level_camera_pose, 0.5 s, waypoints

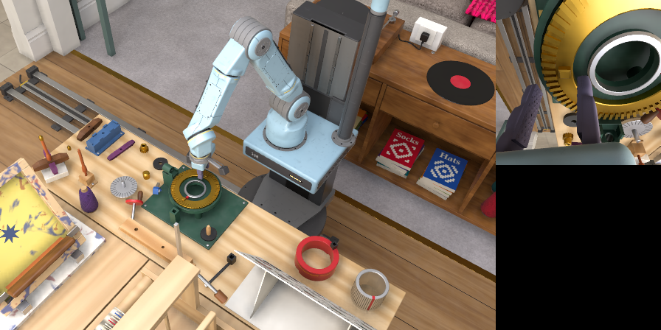R -102 1335 1048, -1 100 -1, -34 -1 -94, 40. Base. Camera 1423, 3 77 63, 100 -4 0
R474834512499600499466499406040 B500500500

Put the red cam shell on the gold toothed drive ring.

R474830512499600499466499406040 B500499500
